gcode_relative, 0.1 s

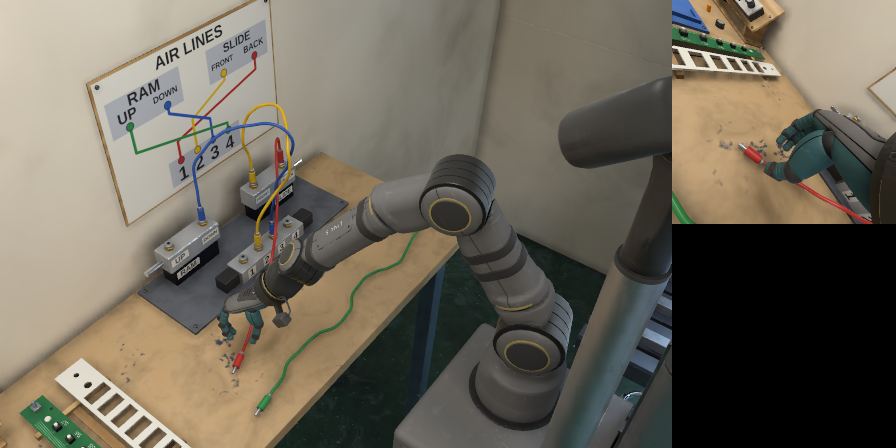R 500 194 908, -3 14 -99, 92 39 2, 28, tips 13 19 104, 18 60 105, 3 60 105. Base. Camera -116 695 1900, 46 -57 -68, -78 -62 0

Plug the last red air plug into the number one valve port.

G4 P0
